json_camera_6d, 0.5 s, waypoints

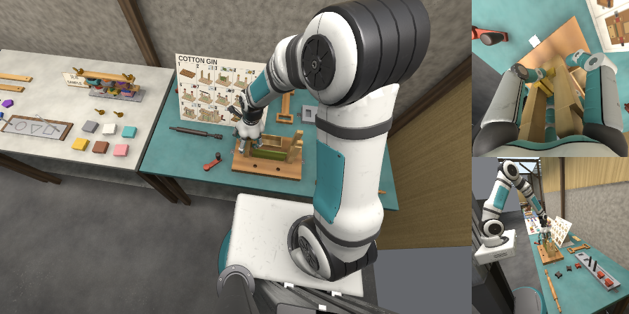R 52 -68 854, 0 43 90, 99 14 -6, 38, tips 0 -25 147, 50 -17 147, 16 23 147, -16 23 147, -50 -16 147. Base. Camera 1658, 0 -43 -90
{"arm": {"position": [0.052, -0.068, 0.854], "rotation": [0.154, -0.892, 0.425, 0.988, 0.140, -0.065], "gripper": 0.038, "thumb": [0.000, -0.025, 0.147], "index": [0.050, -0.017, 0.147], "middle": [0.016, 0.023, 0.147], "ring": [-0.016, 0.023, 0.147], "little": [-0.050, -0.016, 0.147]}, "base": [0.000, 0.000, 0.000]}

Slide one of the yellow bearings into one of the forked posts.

{"arm": {"position": [0.052, -0.068, 0.854], "rotation": [0.154, -0.892, 0.425, 0.988, 0.140, -0.065], "gripper": 0.053, "thumb": [0.000, -0.035, 0.145], "index": [0.052, -0.017, 0.146], "middle": [0.020, 0.028, 0.147], "ring": [-0.020, 0.029, 0.146], "little": [-0.052, -0.017, 0.147]}, "base": [0.000, 0.000, 0.000]}
